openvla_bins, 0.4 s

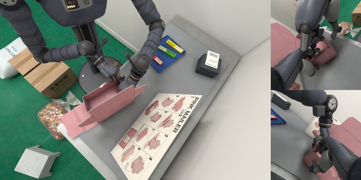R -99 -65 750, 23 53 82, 78 40 -48, 29, tips 16 17 107, 16 77 108, 6 44 74, -10 40 66, -22 39 60. L -45 6 769, 8 41 91, 81 -56 18, 4, tips 15 -38 122, 21 -57 124, 4 -58 124, -13 -58 121, -28 -58 109. Camera 1617, 7 -34 -94

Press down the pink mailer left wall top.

124 135 144 128 128 128 77 128 128 128 128 128 128 128 128 128 128 128 128 128 128 128 128 129 130 128 128 128 0 128 128 128 128 128 128 128 128 128 128 128 128 128 128 128
